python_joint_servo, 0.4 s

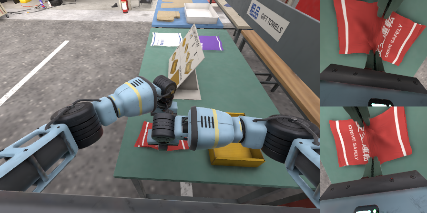R joints 82 13 -94 98 50 -84 88, 433 6 833, 25 1 -97, 1 -100 0, 3. L joints 83 0 -79 50 -109 88 49, 535 7 832, -13 0 -99, -1 100 0, 3. Torso joints 476. Base. Camera 144 4 1394, 66 3 -75, 5 -100 0
right.servo_j([1.439, 0.227, -1.636, 1.706, 0.880, -1.458, 1.534])
right.gripper.move(0.003)
left.servo_j([1.457, -0.008, -1.379, 0.864, -1.904, 1.531, 0.857])
left.gripper.move(0.003)
torso.move(0.476)
base.move(0.000, 0.000, 0.000)

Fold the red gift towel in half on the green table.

right.servo_j([1.484, 0.235, -1.587, 1.763, 0.935, -1.528, 1.538])
right.gripper.move(0.005)
left.servo_j([1.503, 0.023, -1.357, 0.948, -1.875, 1.600, 0.901])
left.gripper.move(0.000)
